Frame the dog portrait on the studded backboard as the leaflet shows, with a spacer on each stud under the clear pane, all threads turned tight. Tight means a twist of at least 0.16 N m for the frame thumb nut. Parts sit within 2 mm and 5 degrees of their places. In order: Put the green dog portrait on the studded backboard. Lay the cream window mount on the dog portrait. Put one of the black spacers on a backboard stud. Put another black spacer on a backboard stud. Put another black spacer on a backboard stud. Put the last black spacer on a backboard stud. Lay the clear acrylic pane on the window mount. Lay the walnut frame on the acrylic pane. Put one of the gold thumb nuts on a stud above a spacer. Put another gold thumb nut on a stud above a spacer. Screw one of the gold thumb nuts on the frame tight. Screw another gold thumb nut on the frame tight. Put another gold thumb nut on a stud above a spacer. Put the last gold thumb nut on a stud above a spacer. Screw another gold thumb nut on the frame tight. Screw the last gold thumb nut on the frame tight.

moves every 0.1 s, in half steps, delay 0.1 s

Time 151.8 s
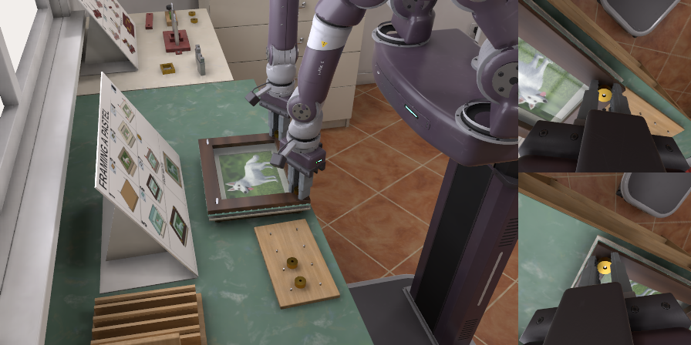C538 R517684520500600500575500434021e526558521 L526684463500600500565500424020e548561454

hold
hold
hold
R501500498500476500500
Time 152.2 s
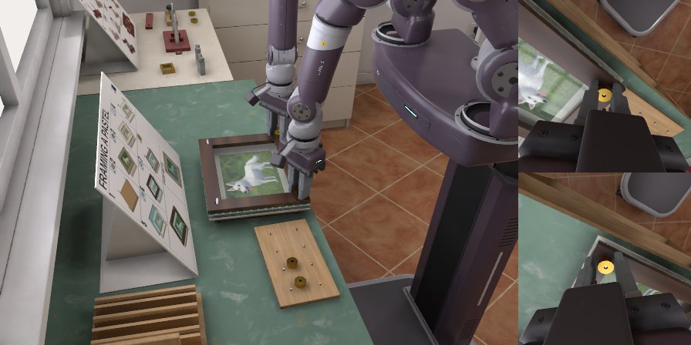C538 R517684521500600500575500433030e525558521 L526684463500600500565500424020e548561454

R501500498500428500500
R501500498502392501500
R499500497502380501500
R501500498500378500500
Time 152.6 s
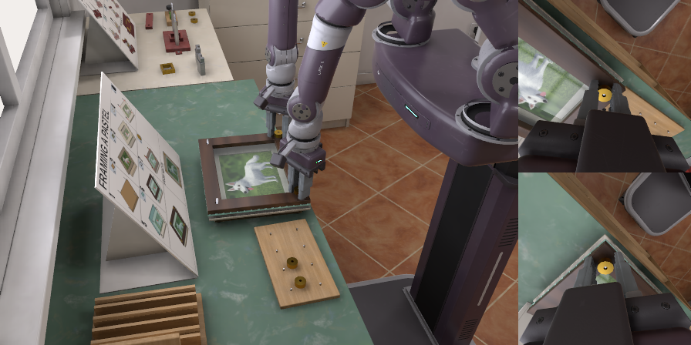C538 R517684521500600500592500461031e525558521 L526684463500600500565500424020e548561454

R503500499500378500500
R503500499500380500500
R500500500502380501500
R501500498502378501500
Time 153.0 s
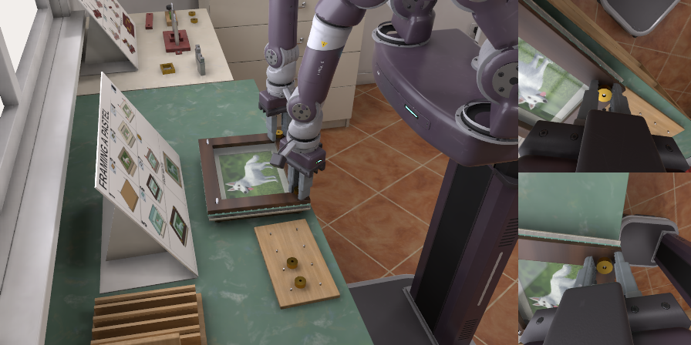C538 R517684520501600500583500556031e525558521 L526684463500600500565500424020e548561454

R501500496500378500500
R503500497500406500500
R503500499500452500500
R501500498500488500470
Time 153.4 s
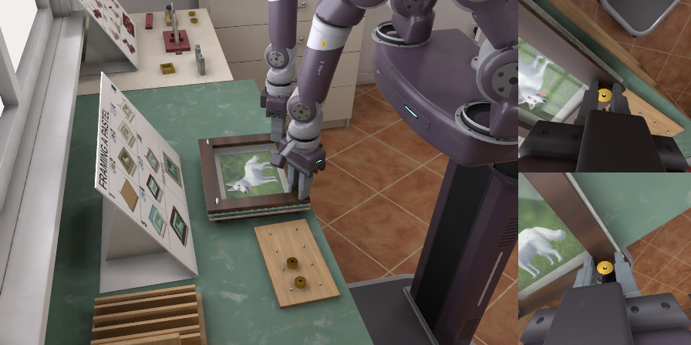C538 R517684520501600500516500599030e525558521 L526684463500600500565500424020e548561454

hold
hold
hold
R500500500501520503500
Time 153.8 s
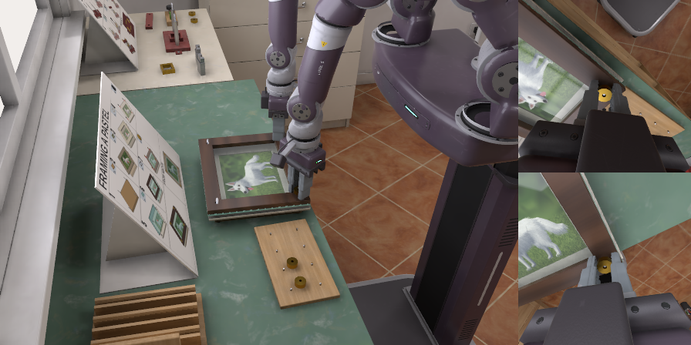C538 R517684520501600500510500600021e525558521 L526684463500600500565500424020e548561454

R500500500501552503500
R500500500500558500500
R500500500500536500500
hold
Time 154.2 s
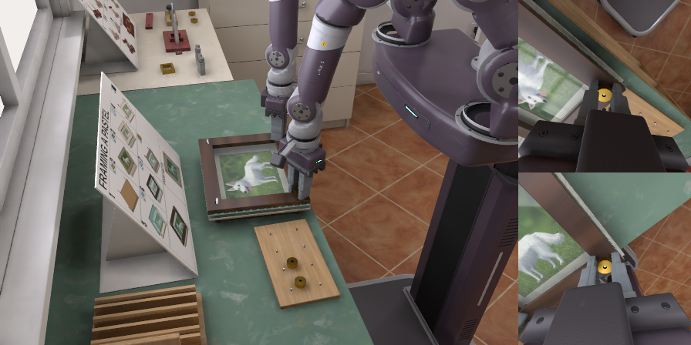C538 R517684520500600500534500594022e525558521 L526684463500600500565500424020e548561454

hold
R500500500500536500500
R500500500500564500500
R500500500500552500500
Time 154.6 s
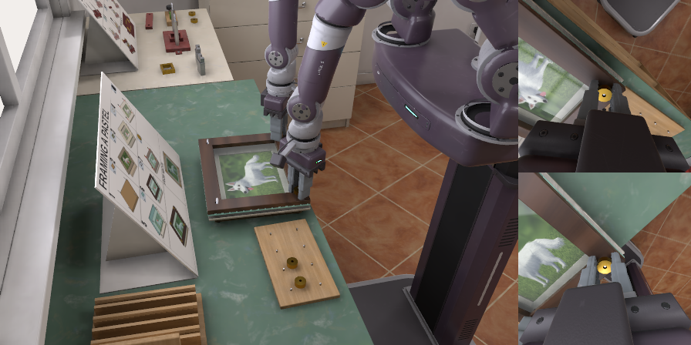C538 R517684520501600500545500589022e525558521 L526684463500600500565500424020e548561454

R503500499500524500500
hold
hold
R503500497500528500500
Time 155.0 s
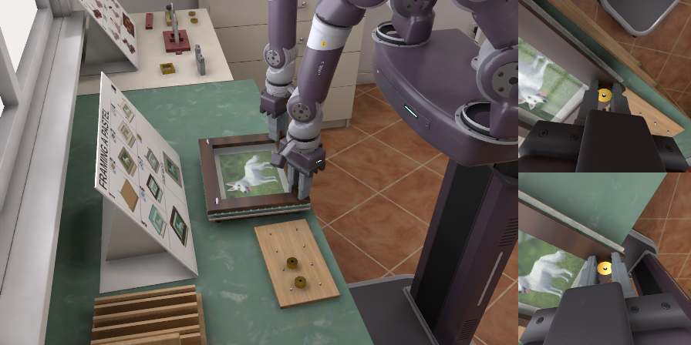C538 R516684521500600500564500577022e525558521 L526684463500600500565500424020e548561454

R503500497500552500500
R503500497500564500500
R503500499500562500500
R501500498500540500500
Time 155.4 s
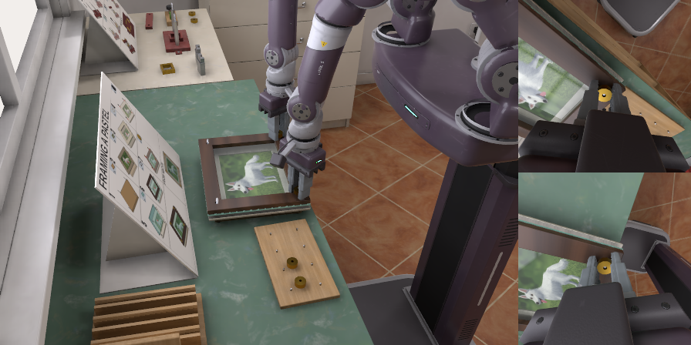C538 R517684520501600500583500556021e525558521 L526684463500600500565500424020e548561454

hold
hold
L501500496500512500500
L501500496498528499500
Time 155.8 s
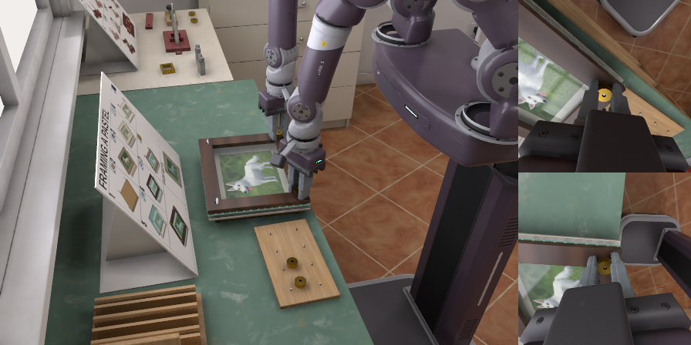C538 R517684521501600500591500542021e525558521 L526684463500600500565500424020e548561454

L501500496498542499500
L501500496499552502500
R501500496500504500500 L501502496499546502500
L501500496500534500500
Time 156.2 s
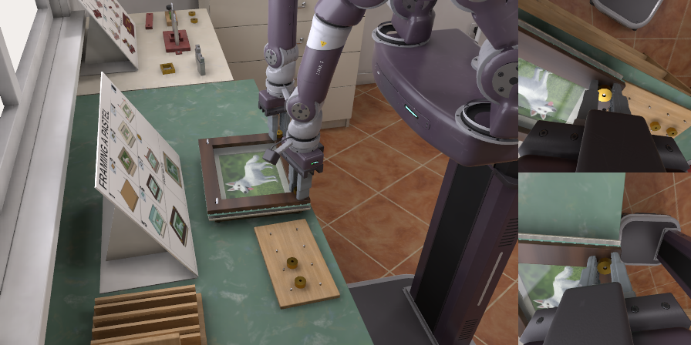C538 R517684521501600500591499542021e525558521 L526684463500600500548500412021e548561454

L501500496500520500500
R501500496500506500500 L501500496500508500510
R501500496499516502500 L501500496500504500509
R501500498500530500500 L501496496
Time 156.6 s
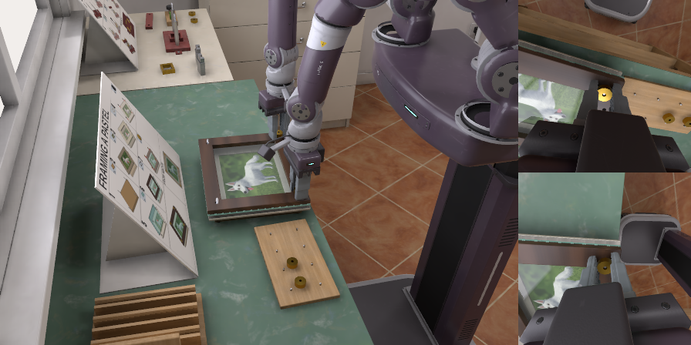C538 R517684521501600500591500541021e525557521 L526684463500600500529500404023e547561454

R501500498500544500500 L501476496500500500500
R501500498499552502500 L502454494500494500500
R501500498499546502500 L506456481500474500500
R501500498500536500500 L508470463500452500500
